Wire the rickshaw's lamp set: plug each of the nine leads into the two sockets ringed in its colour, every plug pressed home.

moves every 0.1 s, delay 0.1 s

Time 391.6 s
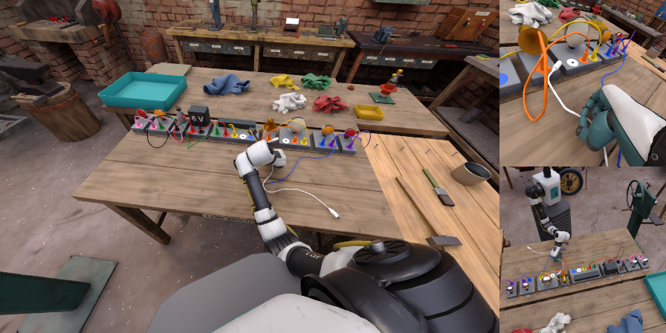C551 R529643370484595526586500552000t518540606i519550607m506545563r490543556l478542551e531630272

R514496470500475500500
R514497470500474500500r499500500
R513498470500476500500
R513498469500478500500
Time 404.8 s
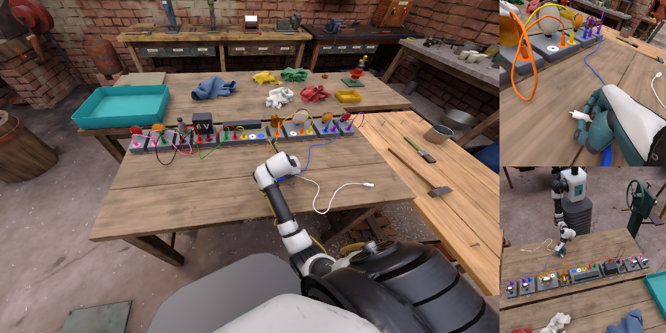C551 R542648369483592535590500544002t518533606i518558608m507543567r490540560l479540554e546631268

R501485504499497499500t501511494i502488493m500501498r500501499
R503481509498490497500t501507497i502492496m500501498r500501498
R505481513496483494500t500504499i501495498m500501498l500501498
R507483517495476492500r500501498
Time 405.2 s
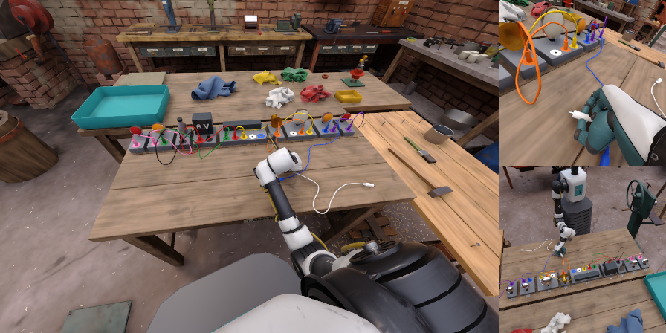C551 R543644371483593532587499549002t518534606i518557607m507544565r490541558l479541552e548630271

R507485519494472490500t500504498m500500499
R507487520495468489500t500505497i501494496m500500499r499501499
R506489520496468488500t500506497i501493496r499501499
R506491519497467487500t501508496i502492495
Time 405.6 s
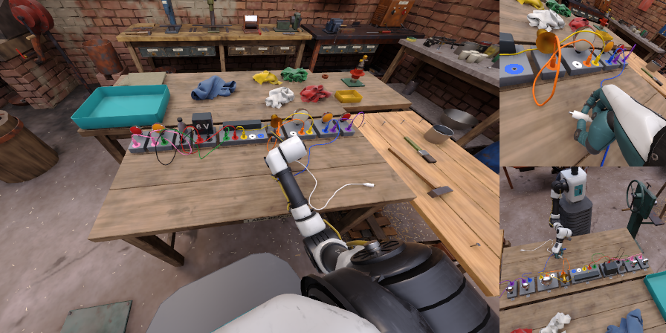C551 R546639378486597518562494578003t518534606i518557608m507545563r490542556l478542551e558626279

R506491519498466487500t501509496i502491495
R506492518500467486500t501510495i502490494r500501500
R505492517502468486500t501511494i502488493
R505492516504467485500
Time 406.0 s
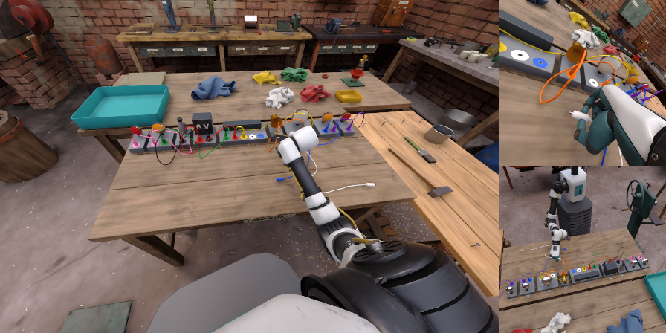C551 R549636386498599511518490598002t518534606i519557608m507545563r490543556l478542551e567620285

R506491516505467485500t501512494
R506492515507469485500
R506492516509469485500
R506493515511470484500
